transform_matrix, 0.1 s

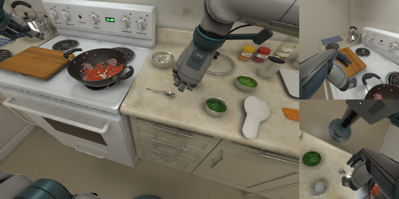R 474 -22 180, 67 -3 -75, -70 32 -64, 40, tips 15 20 122, 21 75 123, 4 75 123, -12 76 120, -27 77 107. L 520 589 225, 56 -14 -81, -25 -97 0, 45, tips 15 -17 122, 23 -78 123, 6 -78 123, -8 -31 78, -18 -32 70. Camera 126 21 445, 64 17 -75, 26 -96 0
right matrix: -0.261 -0.699 0.665 0.474 -0.946 0.323 -0.032 -0.022 -0.193 -0.637 -0.746 0.180; gripper: 0.040; thumb: 0.015 0.020 0.122; index: 0.021 0.075 0.123; middle: 0.004 0.075 0.123; ring: -0.012 0.076 0.120; little: -0.027 0.077 0.107
left matrix: 0.789 -0.247 0.563 0.520 -0.200 -0.969 -0.144 0.589 0.581 0.000 -0.814 0.225; gripper: 0.045; thumb: 0.015 -0.017 0.122; index: 0.023 -0.078 0.123; middle: 0.006 -0.078 0.123; ring: -0.008 -0.031 0.078; little: -0.018 -0.032 0.070

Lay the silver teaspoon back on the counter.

done
